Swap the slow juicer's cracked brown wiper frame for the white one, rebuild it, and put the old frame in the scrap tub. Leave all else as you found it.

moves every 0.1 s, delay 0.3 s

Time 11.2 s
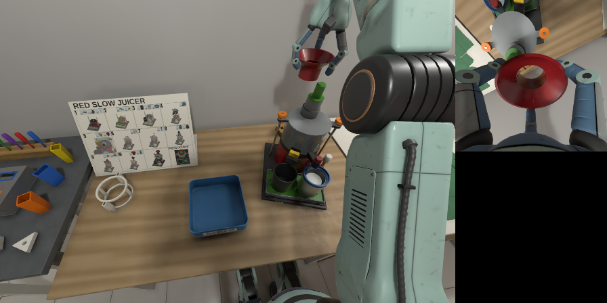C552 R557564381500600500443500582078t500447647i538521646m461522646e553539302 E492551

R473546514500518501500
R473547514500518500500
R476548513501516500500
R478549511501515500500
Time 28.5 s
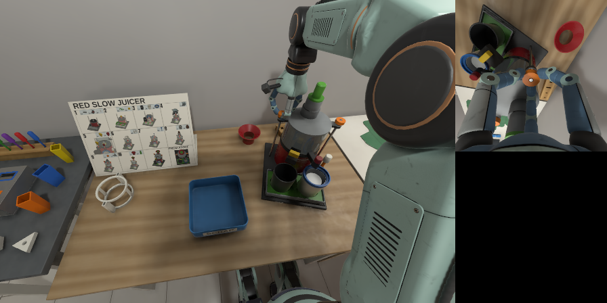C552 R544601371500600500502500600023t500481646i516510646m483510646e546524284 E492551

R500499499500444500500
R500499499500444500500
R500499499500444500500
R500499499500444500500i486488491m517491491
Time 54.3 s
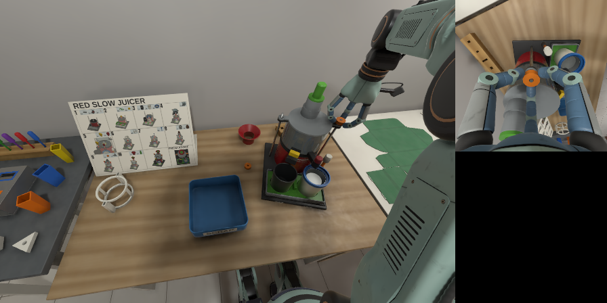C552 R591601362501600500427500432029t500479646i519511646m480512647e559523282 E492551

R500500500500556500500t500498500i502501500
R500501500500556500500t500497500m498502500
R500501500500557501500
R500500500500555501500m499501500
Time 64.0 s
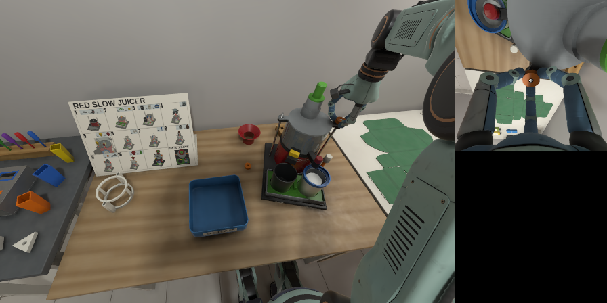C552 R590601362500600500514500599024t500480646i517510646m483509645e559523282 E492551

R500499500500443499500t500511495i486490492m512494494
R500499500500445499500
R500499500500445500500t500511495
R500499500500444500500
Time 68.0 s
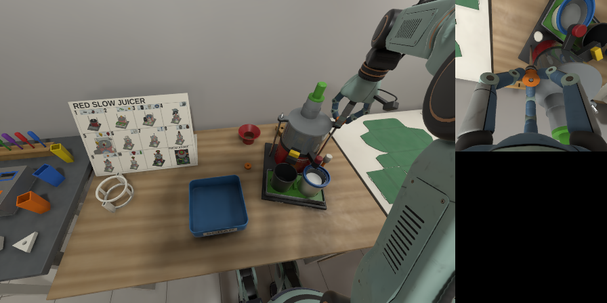C552 R590601362500600500400500505023t500480646i516510646m482509646e559523282 E492551

R500499500500448500500t500508497i490492495m511495495
R501499500500468500500t500503499i497497499m504498499
R501499500500488500500t500499500i501501500m499501500
Rt500497500i503501500m497502500
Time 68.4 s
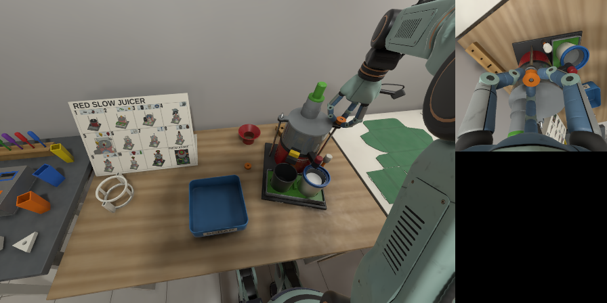C552 R590601362500600500430500429023t500481646i517510646m482509646e559523282 E492551

Rt500495500i504502500m496502500
hold
Ri503502500
R499500500500504500500t500498500i503501500m499501500
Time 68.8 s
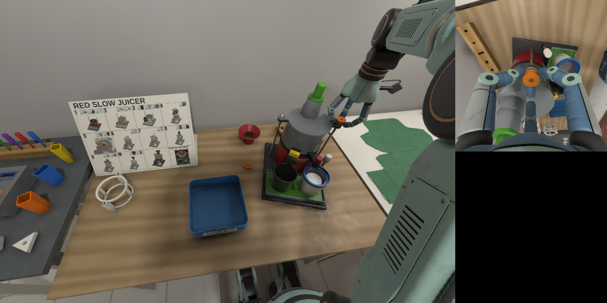C552 R591601362500600500445500417028t500478646i518512646m480511646e559523282 E492551

R500500500500523500500t500498500m499501500
R500500500500544500500m499502500
R500501500500554500500i501500500
R500501500500555500500i501500500
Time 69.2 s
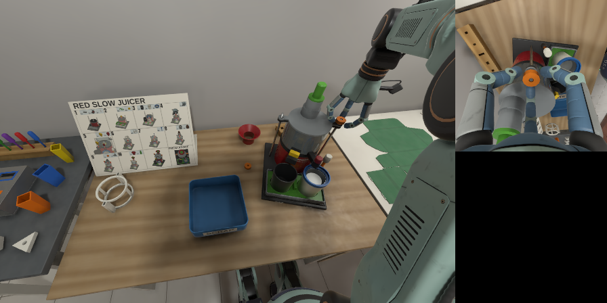C552 R590601362500600500439500420035t500474646i522514646m477512646e559523282 E492551

R500500500500556501500
R500500500500557501500
R500500500500555500500
R500500500500556500500
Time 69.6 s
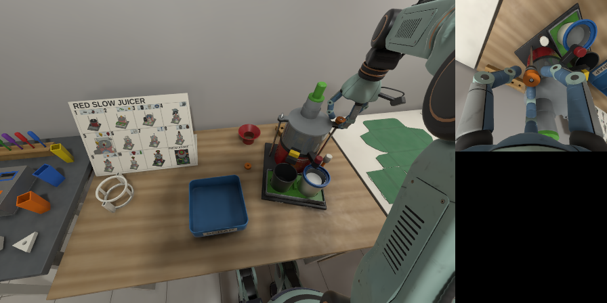C552 R591601362500600500401500488038t500473646i523514646m477514646e559523282 E492551

R500500500500555500500
R500500500500555500500
R500500500500556500500
R500500500500557501500
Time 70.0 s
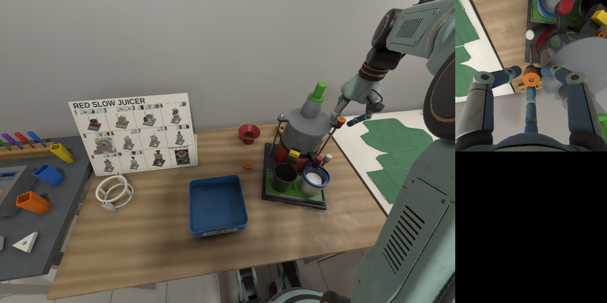C552 R591601362500600500424500565038t500473646i524514646m476514646e559523282 E492551

R500500500500555501500
R500500500500552500500t500505500i495497500m505497500
R500500500500534500500t500511500i490494500m510494500
R500500500500509500500t500511500i490494500m510494500
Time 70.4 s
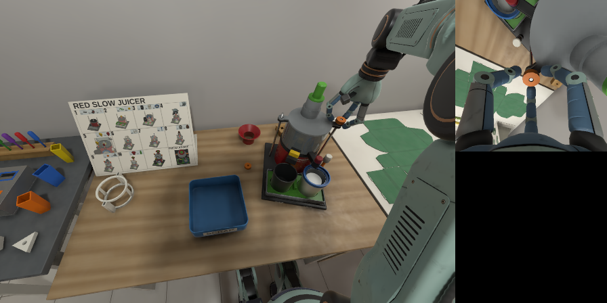C552 R591601362500600500498500600038t500473646i524514646m476514646e559523282 E492551

R500500500500479500500t500503500i497498499m503498499
R500500500500456500500t500503498i494496496m504497497
R500500500500447500500t500507495i489493493m510494493
R500500500500444500500t500511494i485490491m515492492
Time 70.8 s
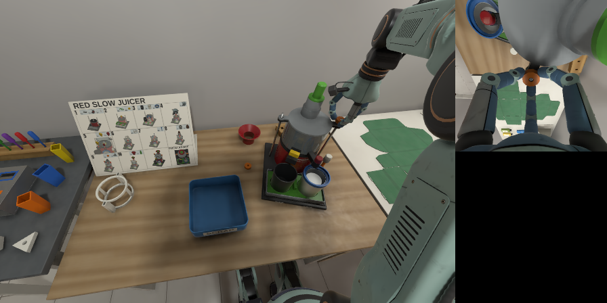C552 R591601362500600500531500595025t500480647i518511648m482510647e559523282 E492551

R501499500500444500500
R501499500500444499500t500511495
R500499500500445499500i486490492
R500499500500444500500
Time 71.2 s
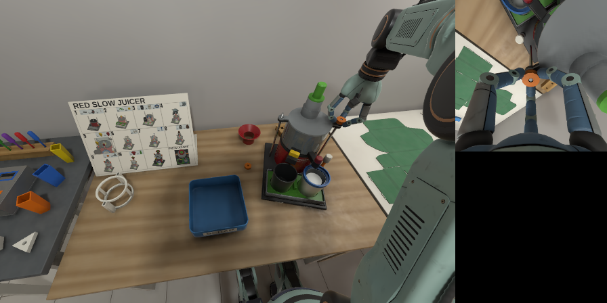C552 R590601362500600500454500589023t500480646i517511646m483509646e559523282 E492551

R501499500500445500500i487489492
R501499500500444500500
R501499500500444500500
R501499500501444500500
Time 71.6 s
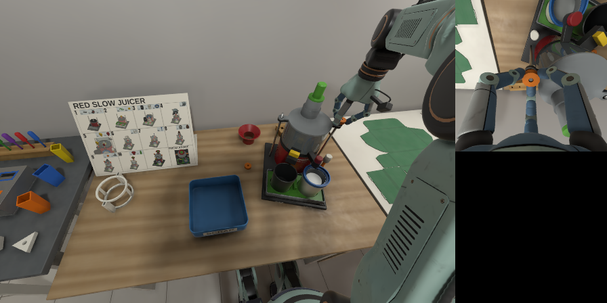C552 R590601362500600500403500525023t500480645i517511646m483510646e559524282 E492551

R501499500501444499500
R501499500500448499500t500508497i490492495m510494495
R501499500500467500500t500503499i497497498m504498498
R501499500500491500500t500499500i501501500m499501500
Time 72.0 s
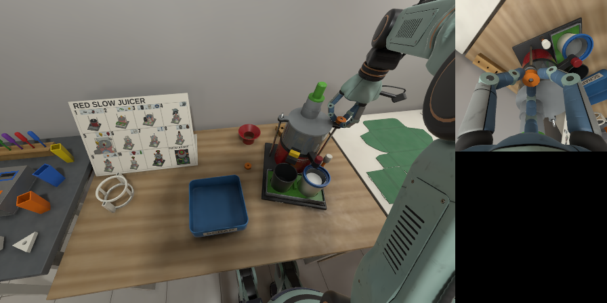C552 R590601362500600500417500445023t500481645i517510646m483510646e559523282 E492551

R500499500500520500500t500497500i503501500m498502500
R500500500500542500500t500495500i504502500m497502500
R500500500500552500500
R500500500500553500500t500498500
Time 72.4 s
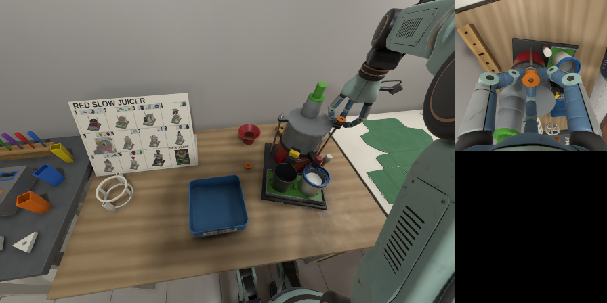C552 R591601362500600500440500420026t500479646i518512646m482511646e559523282 E492551

R500500500500553500500t500498500i502501500m498501500
R500500500500554500500i502501500m497501500
R500500500500554500500
R500500500500554501500t500499501
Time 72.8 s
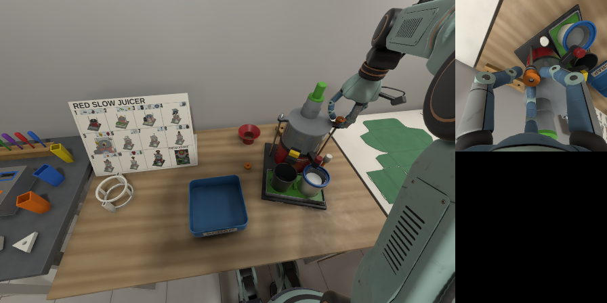C552 R590601362500600500401500484033t500475646i521513646m479513646e559523282 E492551

R500500500500554501500t500499501
R500500500500554500500
R500500500500553500500
R500500500500553500500
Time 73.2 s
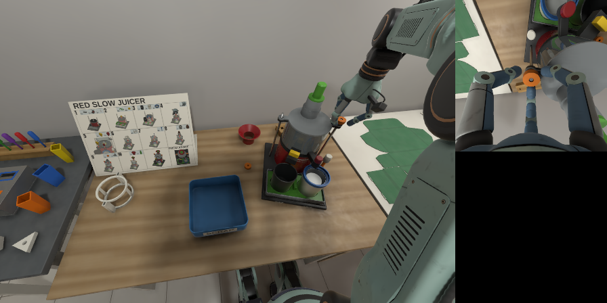C552 R591601362500600500421500561038t500473646i523514646m477514646e559523282 E492551

R500500500500553500500
R500500500500550500500t500507500i496497501m504498501
R500500500500532501500t500513500i491494501m509495501
R500500500500512501500t500513500i490494500m510494500
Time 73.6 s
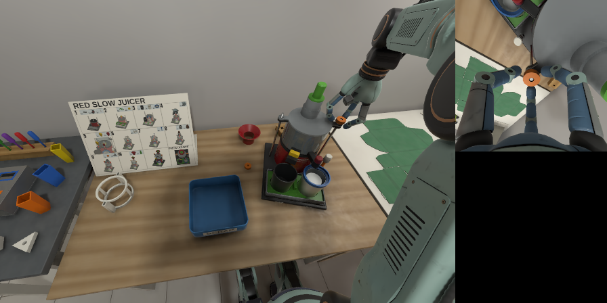C552 R591601362500600500489500599038t500473647i523514646m477514646e559523282 E492551

R500500500500502500500t500502499i495497499
Rt500504497i495497497m503498497
Rt500509494i489493493m509494494
Rt500513494i486492492m512493492
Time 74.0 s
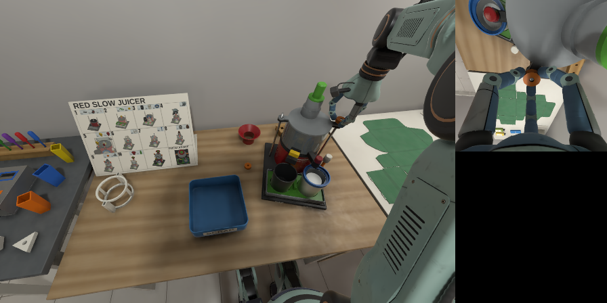C552 R590600362500600500528500596025t500480648i518511648m482510648e559523282 E492551

R500500501500496500500t500510495i490494494m509495495
R500499501500478500500i490494494m509495495
R500499501501458500500t500510495i489493494m510495495
R500499500501447500500t500512495i488491493m513495494
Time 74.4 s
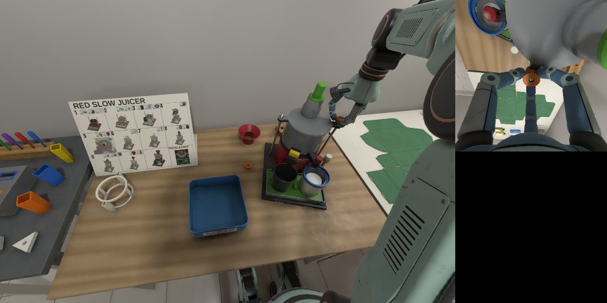C552 R590601362500600500527500596023t500480647i517510646m483509646e559523282 E492551

R500499500500446500500t500513494i487490492m514495493
R500499501500446499500
R500499501500446499500i487489492m515495492
R500499500500446500500m514495493
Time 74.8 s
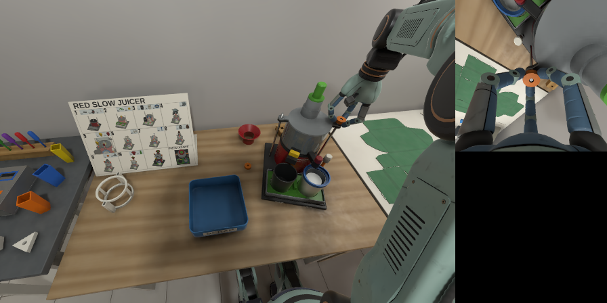C552 R590601362500600500466500594023t500481646i517511646m482508646e559523282 E492551

R500499500500447500500
R500499500500446500500
R500499500500445500500
R500499500500446500500
